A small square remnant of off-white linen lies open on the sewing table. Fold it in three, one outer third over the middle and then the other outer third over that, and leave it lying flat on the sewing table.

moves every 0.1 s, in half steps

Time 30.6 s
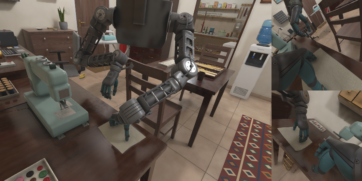C528 R474606427503600497453499412030t515525624i521569625m504570625r488570622e411579501 L493627379498600502553503415096t515510622i521395624m504395625r487395622e564557414

Lt500501501
hold
L499508502497496498500m500501501
L497510501498476499500m500501502
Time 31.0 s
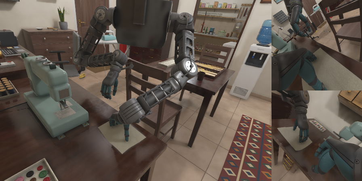C528 R474606427503600497453499412030t515525624i521569625m504570625r488570622e411579501 L492627379498600502553503415096t515511623i521395624m504395625r487395622e564557414

L497510501498454499500t500501500
L500510500498442499500
L500510500498436499500m498503501e564522523
L500510500499430497500
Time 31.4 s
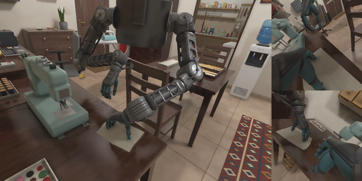C528 R474606427503600497453499412030t515525624i521569625m504570625r488570622e411579501 L491627379497600502581504442096t514512623i521395624m505393626r487395622e575562418

L500510500499426497500
L500510500497422498500m498504500
L501510498497418498500t502500500
L501510498499414497500
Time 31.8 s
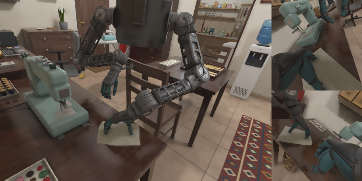C528 R474606427503600497453499412030t515525624i521569625m504570625r488570622e411579501 L491627378497600500600503494096t514512623i521395624m504394625r487395622e587566425

L499510497501412498500t502499500
L499508497500410500500m498503501
L499508497498410499500
L499506497498410499500
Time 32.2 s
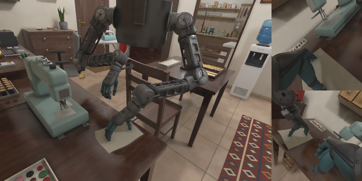C528 R474606427503600497453499412030t515525624i521569625m504570625r488570622e411579501 L491627377498600499584502554096t514512623i521395624m503395625r487395622e590573435

L501504496500408500500t502497501
L501504496499408502500t503497501
L499504497499410502500t503496501m500501501e429534546
L499502497500414500500t503496501e434516521
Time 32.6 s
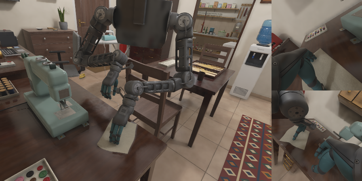C528 R474606427503600497453499412030t515525624i521569625m504570625r488570622e411579501 L490628377499600499534501594096t515511623i521395624m503397626r487395622e577582446

L499502497499418502500t503496501m501500500
L501502496497422501500
L498502499497424501500m501499499e421500510
L498502499497428501500
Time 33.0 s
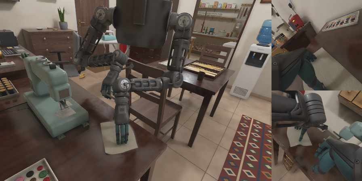C528 R474606427503600497453499412030t515525624i521569625m504570625r488570622e411579501 L490628376500600499477501597096t516509623i521395624m504397626r487395622e562583449

L497502498500434500500m500498500e442482479
L498502499500440500500t501498500m500499500e456474461
L501498496498450499500t501498500i500501500e468472462
L501490498498470499500m500501500e484480473
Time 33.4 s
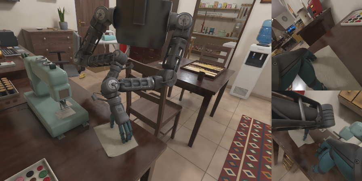C528 R474606427503600497453499412030t515525624i521569625m504570625r488570622e411579501 L489628376500600500438500578096t516507623i521395624m504395625r487395622e551579444

L501482498t500499501i500502501m500502500r500502500e502490479
L503476499t499502501e508494484
L504474498500502500500t498501501i500503501m500503500r500503500e513494484
L507480500500508500500
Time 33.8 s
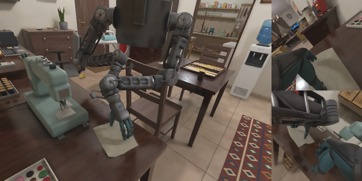C528 R474606427503600497453499412030t515525624i521569625m504570625r488570622e411579501 L490623376501600499435501576096t516509624i521398625m504397625r487397622e552577440

L512486503500516500500t499496500i500504500m500504500r500504500
L521490509502528501500t500495501i500501500m500501500
L527490510502538501500t500496500i500503500m500505500r500504500
L536492511503548502500i500504500m500505500r500504500
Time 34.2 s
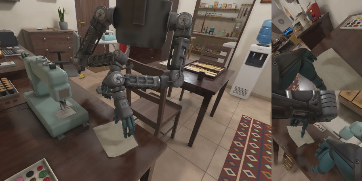C528 R474606427503600497453499412030t515525624i521569625m504570625r488570622e411579501 L494621377500600500451500587089t515505625i521401626m504400625r488401622e563579440

R501502498i500501500r500501500 L539492509503554502500t500494500r500504500
R503504495501500498500 L541494508503558502500i500504500m500505500r500504500e600492497
R506506487t500499500 L538496504503558502500t500493499i500504500m500505500r500504500e598484493
R510510478501500498500 L535496501504556501500t500499499i500504500m500505500r500504500
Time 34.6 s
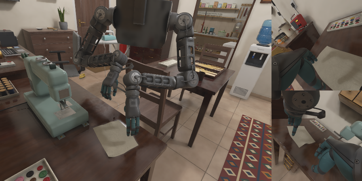C528 R474607426504600498453500412030t515524624i521570625m504570625r488570622e412579501 L502619379498600502491498600076t515498625i521407626m504407625r488406622e584578439

R514514471m500501500 L532498499504554501500t500497500i500504500m500505500r500504500
R517518463504500498500 L529500495504552501500t500496500i500504500m500505500r500504500
R520522458505500496500t501499500i500501500m500501500r500501500e523504469 L528502494504550501500t500490500i500510500m500505500r500510500
R521524454 L527504492504552501500t500497500i500504500m500505500r500504500
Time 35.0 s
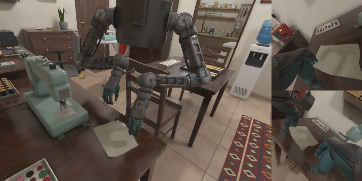C528 R478610418505600500453503412032t515524624i521570625m504571625r488571622e416581495 L509619378499600506530495595065t515493625i521413626m504413625r488412622e599572438

R521524454502500497500t500498500i500501500m500501500r500501500 L524506492504556501500t500491500i500509500m500506500r500510500
R522522455503500495500r500501500 L522508493506556499500t500497500i500504500m500505500r500505500
R521522457505500496500i500501500m500501500 L520508492506554499500t500490500i500510500m500507500r500506500
R519520460504500498500 L515506491504548501500t500497500i500505500r500505500
